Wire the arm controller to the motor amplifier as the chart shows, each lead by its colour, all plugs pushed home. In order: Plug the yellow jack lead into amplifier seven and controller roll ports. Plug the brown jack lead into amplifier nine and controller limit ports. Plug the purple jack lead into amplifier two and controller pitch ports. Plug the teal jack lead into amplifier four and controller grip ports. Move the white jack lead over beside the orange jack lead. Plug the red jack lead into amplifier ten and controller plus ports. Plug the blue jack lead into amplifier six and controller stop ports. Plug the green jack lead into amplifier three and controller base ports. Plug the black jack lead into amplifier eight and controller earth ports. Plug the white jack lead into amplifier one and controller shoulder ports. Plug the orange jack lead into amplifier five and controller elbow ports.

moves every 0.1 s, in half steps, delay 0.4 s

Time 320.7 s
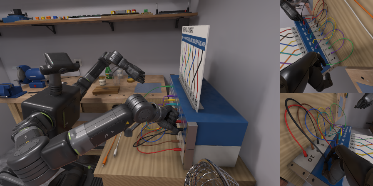C524 R535591366578561486505516599002t518535606i519557608m507546563r489543555l478542551e430575319 L501577481561556557452469582012t518473607i517434608m507456574r490460566l478461560e430553543

R493496501
R491494502
Rt503520487i504482488
Rt502517489i503485490
Rt503519487i504483488
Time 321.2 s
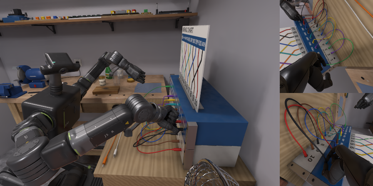C524 R534591366578560486505516599001t518535606i519557608m507546563r489543555l478542551e430575319 L501578481561556557452469582012t518473607i517434608m507456574r490460566l478461560e430553543

Rt503521486i504481487
Rt501511494i502490494
R493494501t500499500i500499500
Ri500501500
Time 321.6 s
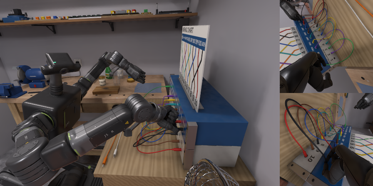C524 R534591367578561486505516599001t517536607i518557609m507546563r489543555l478542551e429574319 L501577481561556557452469582012t518473607i517434608m507456574r490460566l478461560e430553543

R493494501t500498500i500502500
R494496500t501497500i500503500
R494496500t500496500i499504500m500500501r500499501l500500501
R494494500t500493500i499507499m500499505r500498504l500499504
R493492501t500495500m500499506r501497505l500499503
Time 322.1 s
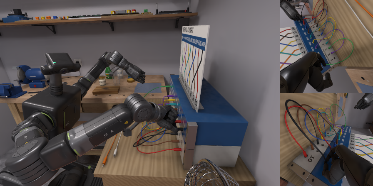C524 R534591367578561486505516599002t517535607i518558609m507546563r489543555l478542551e429574318 L501577481561556557452469582012t518473607i517434608m507456574r490460566l478461560e429553543

R481484503m500500506r500499506l501498505
R464472505497502500500m500500506l501500503
R444462509492506499500m500499505r500500502l500500503e468468488
R425458512482512500500r500500502l500500502
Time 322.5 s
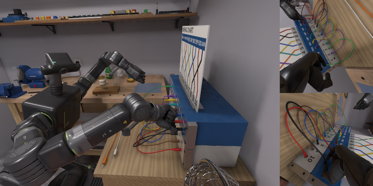C524 R533590366578560486505516599009t517530607i518562609m507545564r489542557l478541552e429574318 L501577481561556557452469582012t518473607i517434608m507456574r490460566l478461560e430553543

R417460514476518500500r500500502 L497498503500498500500
R412464515473522500500m500500501r500500502 L495500504499496498500
R417476514479528500500r500500502l501500501 L491504505499492498500
R427490513489534499500e471462504 L484508509497486497500e507510502
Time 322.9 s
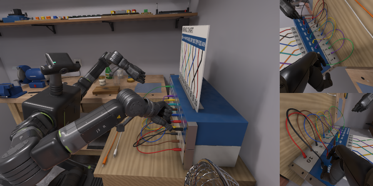C524 R527586367578560483507518598013t517528607i517566608m507544572r490541563l478540557e425571316 L501577481561556557452469582012t518473607i517434608m507456574r490460566l478461560e430553543

R437502510499538498500 L478510514496480495500e508512503
R444510509505538496500l500499501 L475512517496476495500
R445512510506540495500 L473512518496474495500
R448514511508540493500 L472514516496474495500
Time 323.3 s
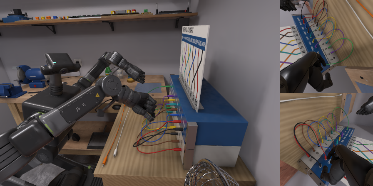C524 R510579369575555463521533592013t517527607i517566608m507544574r490540565l478540558e417563314 L500578482559556558449469581012t518473607i517434608m507456574r490460566l478461560e429553543

R448514511509542495500 L472514516496474495500
R448514508509542495500 L472514516496474495500
R448512508508540493500 L473514518496476495500
R448512508508540493500e518488521 L473514518496474495500
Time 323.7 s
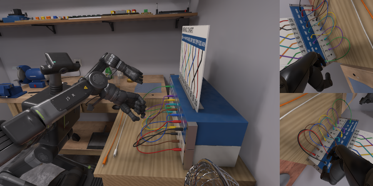C524 R498581370564553445545532583013t517527607i517566608m507544574r490541566l478539560e413557315 L495580485551556565437473573012t518473607i517434608m507456574r490460566l478461560e430554544

R448514508509542495500e524488524 L473514518496474495500
R450516509507542496500 L473512518496474495500
R451520508506540495500 L473518518496474495500
R456528507506540492500 L473528515495474494500
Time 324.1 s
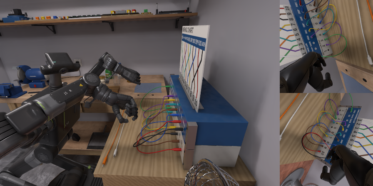C524 R488584371549554432568525569013t517527607i517566608m507544574r490541566l478539560e413553318 L490584489541556572424478561012t518473607i517434608m507456574r490460566l478461560e430554543

R464540505505540490500e523476541 L475542511496476493500e506494489
R471554504504540489500e531478548 L478554508496476490500e510492484
R476562503504540489500e539488548 L477562507495474488500e518498481
R479566503504538489500e545496548 L478564506495476488500e530508479
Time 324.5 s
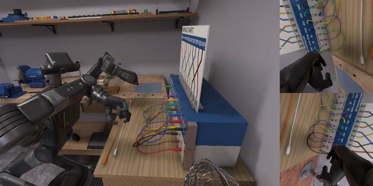C524 R477587372531557424585519549013t517527607i517566608m507544574r490541566l478539560e417550323 L484587493530557576414482547012t518473607i517434608m507456574r490460566l478461560e430553543

R484556503504532489500e534492548 L483556504496480490500e531510481
R489538502501522492500e520486538 L487538503498486494500e521508484
R490520501500514494500e511490525 L490520501499492496500
Re505496509 L494506500
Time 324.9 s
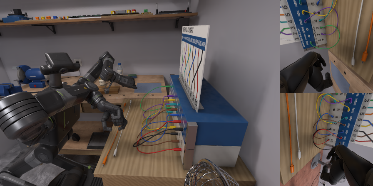C524 R470597372514558419596511524013t517527607i517566608m507544574r490541566l478539560e422546331 L480597495520558579406489532012t518473607i517434608m507456574r490460566l478461560e432552540

hold
hold
hold
hold
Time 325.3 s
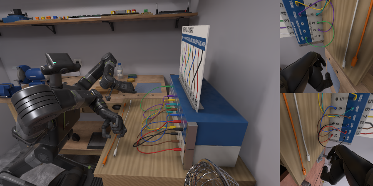C524 R468606373503558419600505507013t517527607i517566608m507544574r490541566l478539560e427544339 L477606496515559580403495522012t518473607i517434608m507456574r490460566l478461560e436554537

hold
L497498497
hold
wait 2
R499512498502502499500 L499510498499496498500e502492490
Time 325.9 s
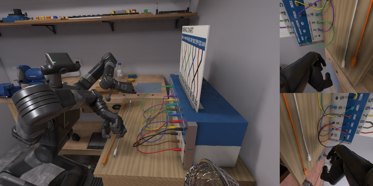C524 R467607373503558419600505507013t517527607i517566608m507544574r490541566l478539560e428544339 L477607496515558580403495522012t518473607i517434608m507456574r490460566l478461560e437554537

R502528499500506497500e516506512 L500526497499494498500e509488479
R503550497499510496500e523500533 L503548497499490496500e525498471
R504560499499512493500e530502543 L504560499499488493500e539514469
R502560499500512494500e533514535 L501562502499488493500e540522470
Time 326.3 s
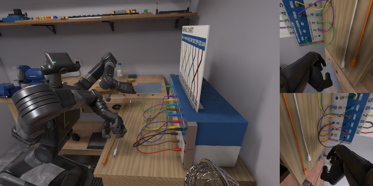C524 R467607373503558419600505506013t517527607i517566608m507544574r490541566l478539560e428544339 L477607495515558580403495522012t518473607i517434608m507456574r490460566l478461560e437554537

R502552499502508496500e532522522 L500550500499492496500
R499540498 L499538498500496497500
R497530500 L497528497
R497520500 L497520500
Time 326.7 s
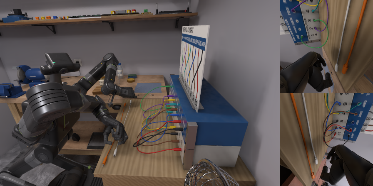C524 R468617372499558419600501500013t517527607i517566608m507544574r490541566l478539560e432545345 L478617495511559580401498515012t518473607i517434608m507456574r490460566l478461560e441554532

R499512498 L497514500
R499506498
hold
Rt501500500
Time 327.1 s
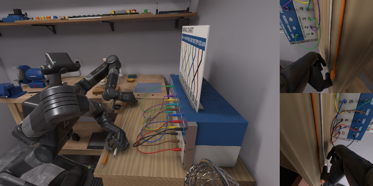C524 R468625372497559419600500497013t517527607i517566608m507544574r490541566l478539560e437549348 L478625495510558581401500512012t518473607i517434608m507456574r490460566l478461560e446558528

R499502498500500500500
hold
Rt502500500i500499500
Rt502505500i501495500 Lt501496500i501505500
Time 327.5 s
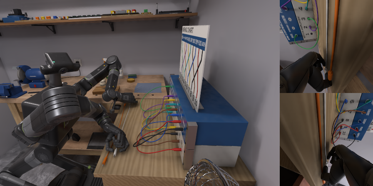C524 R468626372498559419600500497013t516528606i517566608m507544574r490541566l478539560e438550349 L478626495510558581401500512012t517472606i517434608m507456574r490460566l478461560e447559528

R499500498t501505500
Ri501495500
R497500500i501495500 Lt501497500i501505500
Ri501495500 Li501506499
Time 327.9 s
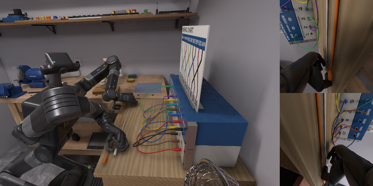C524 R468626372498559419600500497013t516528606i517566608m507544574r490541566l478539560e438550349 L478626495510558581401500512012t516472606i517434608m507456574r490460566l478461560e447559528

Rt501502500i501495500
Rt501502500i501494500 Lt501498500i501506499
Rt500503500 Lt501498500i501505500
Rt500503500i500494499 Lt501497500i501505500
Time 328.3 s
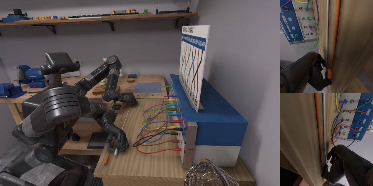C524 R469626372498559419600499497006t517532606i518562608m507544574r490541566l478539560e438550349 L478626495510559580401501512006t517468606i518437608m507456574r490460566l478461560e447559528

Rt500502499i500496498 Lt501500500i500501500
Rt501510494i502488493m500500498r500500498l501501498 Lt501494497i501507496m500500499r500500499l501500498
Rt503518489i504482488m500500497r500500497 Lt502487492i503514491m500500497r500500497l501500497
Rt503520487i505480486m500500497l501501497 Lt503481488i504519487
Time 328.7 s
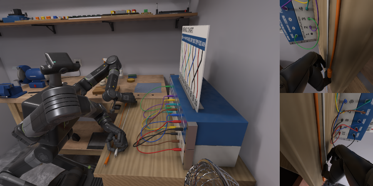C524 R469625372498559419600499497002t517534607i518558609m507544574r490541566l478539560e438550349 L478626495510559580401501512002t517466606i518441608m507456574r490460566l478461560e447559528

Rt503520487i505479486m500500497r500500497 Lm500500497r500500497l501500497
Rm500500497r500500497l500500498 Lt503481488i504520487m500500497r500500497
Rt503520487m500500497l500500498 Li504520487m500500497l501500497
Rt503521486i505479485m500500497r500500497l500500498 Lt503481488m500500497r500500497
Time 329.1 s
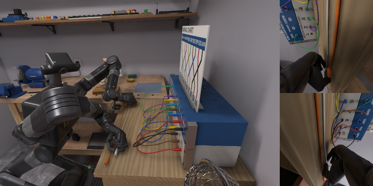C524 R469626372498559419600499497000t517535606i518558608m507544572r490541564l479540558e438550349 L478626495510559580401501512001t517465606i518442607m507456572r490460564l479461558e447559528

Lm500500497l500500498
Rm500500497r500501497l500501498 Lm500500497r500499497l500500498
hold
Rm500500497r500501498l500501498 Lm500500497r500499498l500499498
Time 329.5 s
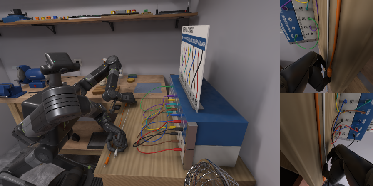C524 R469625372498559419600499497000t517535607i518557609m507544568r490540561l479540555e438550349 L478626495510559580401501512000t517464606i519442608m507456568r490460561l479461555e447559528

hold
hold
R497494500t503520487i505480486m500501499r500501499l500501499 L497496500t503482489i504519488m500499499r500499499l500499499
R496484501t503519488i505480487 L496486498t503483489i504518488
R494464502500498500500t502517490i504482489 L495466497t503483490i504517489r499498499l500499500
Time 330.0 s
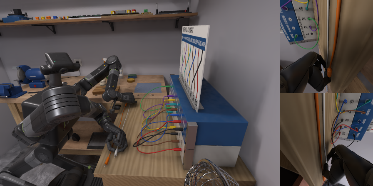C524 R469625372498559419600499497000t517535607i518557609m507544565r490541558l478541553e438550349 L478626495510559580401501512000t517464606i519442608m507456565r490460558l479461552e447559528

R494446505500496503500t501513493i503486492m500501499r500501499l500500499 L495446494500504503500t502487492i503513491l500499500
R501430507500488506500t501508495i502490494 L498428491501514507500t501492495i502509495m500499499r500499499l500499499
R508422509499478508500e449466472 L505420490502522509500t501494496i502508496r500499499
R515418511498470513500e443468465 L515416490505530512500
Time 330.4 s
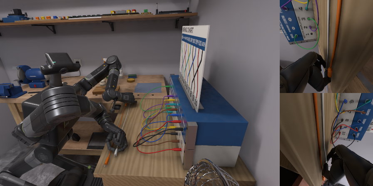C524 R469625372498559419600500497001t518535607i518557609m507545563r490542556l478542551e437549348 L478625495510559581401500512001t517465606i518443608m507455563r490459556l478459551e447558528

R520416514498466515500t501510495e446476462 L519414489505534515500t501492496m500500501e446478539
R524424524498464515500t501511494i502489494e461486473 L521424490505538515500t501490495i501509495l500500501e452488539
R527436537498462513500t501513493i503488493m500499501e478488487 L522436492505538512500t501489494i501510493e461498537
R529450554496460511500t501515492i503486492e498498501 L523450493506540510500t502487493i502512492e475514535
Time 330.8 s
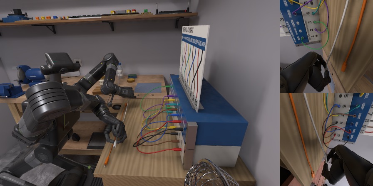C524 R469612374502558419600503505002t518534607i518556609m507546562r490543556l478542550e430543344 L478612493514559580402496520001t517465606i519443608m507454562r490457555l478458550e440553532

R532458565495460510500t501516491i503485490e521512506 L526456493508540509500t502486492i502513492e486530536
R532462567495460510500t502518490i504483489e526514512 L527460495507538508500t502484491i503515491l501500500e495540534
R534462566495460510500 L527462495507538508500e499542533
R531464563494462508500 L526466496507538508500t502483491i501516490e495534528
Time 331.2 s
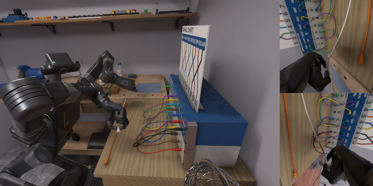C524 R474597379516558420595514529002t518534607i518556609m507545562r490543556l478542550e422539339 L483598491528558577411486543002t517465606i519443608m507454563r490457555l478458551e431550540

R532466565495464507500 L527470495507540508500i502516490
R534474561497468505500 L532482494504540505500
R538484559498470504500 L536496493503540503500
R540490558498472501500 L540506491504542502500
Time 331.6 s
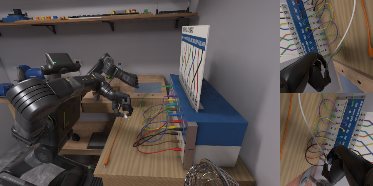C524 R482590392533557425582522553001t518535607i518556609m507545563r490543556l478542550e425541341 L489589490544557570426479564001t517465606i520443608m507454563r490457555l478458551e429557546

R540492558498472501500 L540508491504542502500
R540492558498472501500 L540508491503542500500
R541492557498472501500e523510530 L542508493503540500500
R541490557497474500500 L542508493503540500500
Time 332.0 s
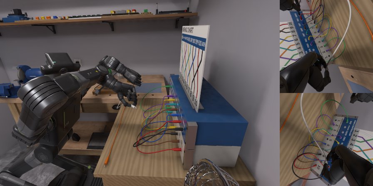C524 R489584405547556432567527569001t518535607i518556609m507545563r490543556l478542550e429541347 L496586488559557557447474581001t517465607i519443609m507454563r490457555l478458551e427562551

R540492555497474500500 L540508491501540502500e504516505
R540492555500474500500 L540508491501540502500
R540492555500474500500 L543512492501540502500
R539494551500476500500 L545524488500534500500
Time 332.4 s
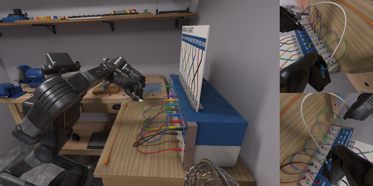C524 R498583418558556441552529580001t518535607i518556609m507545563r490543556l478542550e435544353 L506588486572556540472471592001t517465607i519443609m507454563r490457555l478458551e427568554

R537496545500478500500 L546542486497526500500t503485491i503514490
R534498536500484500500 L548564485494516500500t502487492i502513491
R530502532500488500500 L549580484492508499500t502491496i502509495m500500499
R525502526500490500500t502516491i504485490 L547584483490502501500t501492496i501508495e526528488
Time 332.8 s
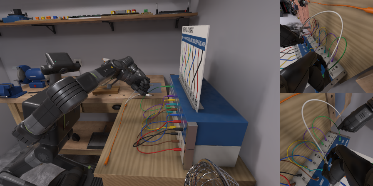C524 R507582430567556452538530588001t518535607i518556609m507545563r490543556l478542550e440547360 L515590484580557519498470595001t517465607i519443609m507454563r490457555l478458551e429572554

R519502518500492500500t501511494i502489493m500501499 L545574485489500499500t501491496i500509495
R511498509t501508496i502491495 L543556489489500499500t501489494i501511494m500500501
R503498503500498497500 L539542493487500501500t501487493i502512493
L527524495490500501500t501488494i502511494
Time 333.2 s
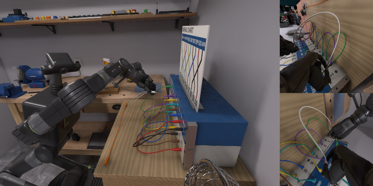C524 R515582439572556460527531591001t518535607i518556609m507545563r490543556l478542550e444550366 L525603481581558507511473596001t518465606i520443608m507454562r490457555l478458551e435578552

L516512497494500500500t501492496i501508495
R496498498 L506504498t502492496
hold
hold
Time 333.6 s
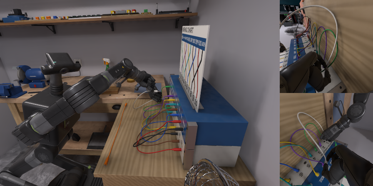C524 R518582442574556462523531592002t518534607i519556609m507546562r490543556l478542550e445552368 L534615479581559502511481598001t517465607i519444609m507454563r490457555l478458551e440583549

R499498498
hold
hold
hold
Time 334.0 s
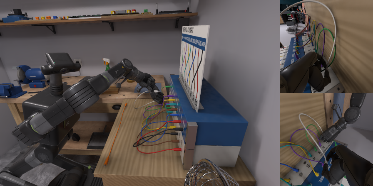C524 R518582442574555462524531592002t518534607i519556609m507546562r490543556l478542550e445552368 L537617479581559501511484598001t517465607i519444608m507454563r490457555l478458551e441585549

R497498497 L497496497
hold
hold
R497498497
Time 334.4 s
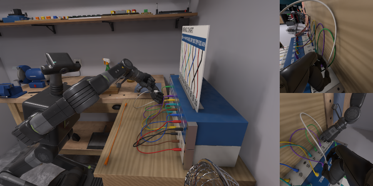C524 R518583442574555462524531592002t518534607i519556609m507546562r490543556l478542550e445552368 L537617479581559501511484598001t517465607i519444608m507454563r490457555l478458551e441585549

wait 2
L505496496499500498500
R497496497 L510496494
L513498494t501492496i500508496
L512498495
L509496498i501507496
L506496498
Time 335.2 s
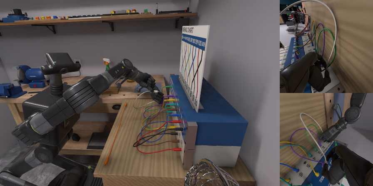C524 R518583442574555462524531592002t518534607i519556609m507546562r490543556l478542550e445552368 L537617479581558500511484598001t517465607i519444608m507454563r490457555l478458551e441585548

L503496497
hold
Lt501491496i502508496
Lt501490495i502510495
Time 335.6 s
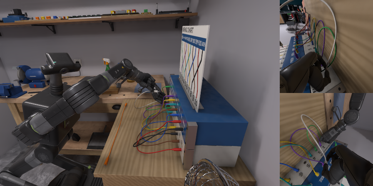C524 R518582442574555462524531592002t518534607i519556609m507546562r490543556l478542550e445552368 L540617478581558500511485598002t517466607i518444609m507454563r490457555l478458551e443585547

Lt501488494i502511494
L502498499t502487493i502513492
Lt502485492i503514491
L504498499
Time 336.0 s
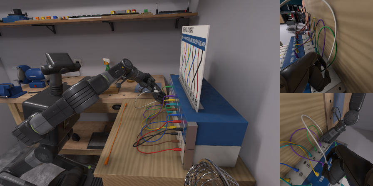C524 R518582442574555462524531592002t518534607i519556609m507546562r490543556l478542550e445552368 L540617478581558500511484598002t517465607i519444609m507454563r490457555l478458551e443585546

hold
hold
hold
L507500499t503480487i504518487r500500501
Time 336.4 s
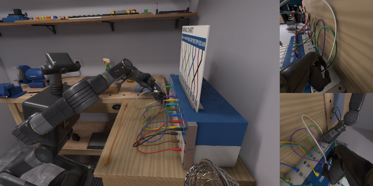C524 R518582442574555462524531592002t518534607i519556609m507546562r490543556l478542550e445552368 L540617478581558500511484598001t517465607i518444608m507454563r490457555l478458551e443585546

L511502498t503478486i505520486
L510502499i505520485
L506500500
hold
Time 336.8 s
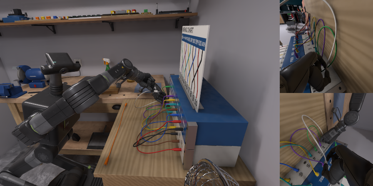C524 R518582442574555462524531592002t518534607i519556609m507546562r490543556l478542550e445552368 L541617478581558500511484598001t517465607i518444608m507454563r490457555l478458551e443586546

hold
L510498499
L513496499
hold
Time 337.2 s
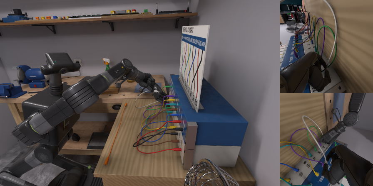C524 R518582442574555462524531592002t518534607i519556609m507546562r490543556l478542550e445552368 L542617478581558500511484598001t517465607i518444608m507454563r490457556l478458551e444586545

hold
L511496498
L514496498
hold
hold
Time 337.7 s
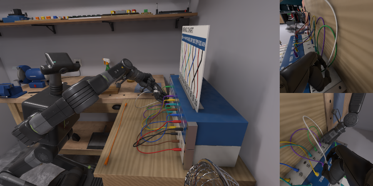C524 R518582442574555462524531592002t518534607i519556609m507546562r490543556l478542550e445552368 L542617478581558500511484598001t518465607i519444608m507454563r490457556l478458551e445586545

hold
hold
hold
L510498499
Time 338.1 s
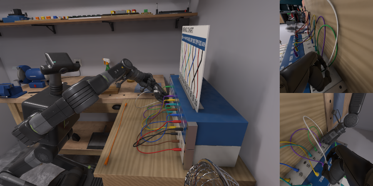C524 R518582442574555462524531592002t518534607i519556609m507546562r490543556l478542550e445552368 L543617478581558500511484598001t519465607i519444608m507454563r490457556l478458551e445586544

L513496499
L513496499
hold
hold
L506498500
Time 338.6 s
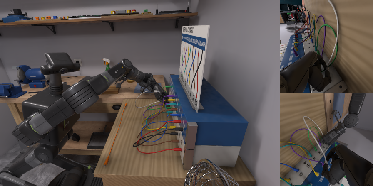C524 R518582442574555462524531592002t518534607i519556609m507546562r490543556l478542550e445552368 L544617478581558500511484598001t519465607i519444608m507454563r490457556l478458551e446586544

L500496500
L494496500
L490494498e494494505
Re497494503 L490494498e495492504
Lt501481488i504517488m500500499r500500499
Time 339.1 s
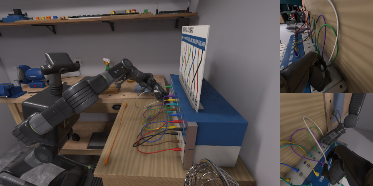C524 R518582442574555462524531592002t518534607i519556609m507546562r490543556l478542550e445552368 L544617478581558500511484598001t519465607i519444608m507454563r490457556l478458551e446586544

hold
Lt502479486i504519486
Lt503478485i505521484
Lt502480487i504519486m500501501r500500501l500500501
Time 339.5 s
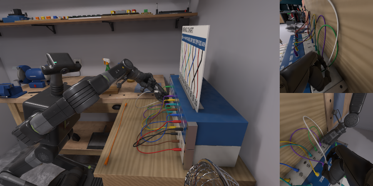C524 R518583442574555462524531592002t518534607i519556609m507546562r490543556l478542550e445552368 L544617478581558500511484598001t518465607i518444609m507454563r490457556l478458551e445585545

L490496498t501490494i502508493m500501505r500500503l500500503
L490494498t500503498i500495497m500503508r500502507l501502506
L490494498t500508500i499490498m500501507r500503508l501503507
Lt500510501i498489500m500500506r500502506l500501504
L496496498t500507501i499493501m499499505r500501503l500501503
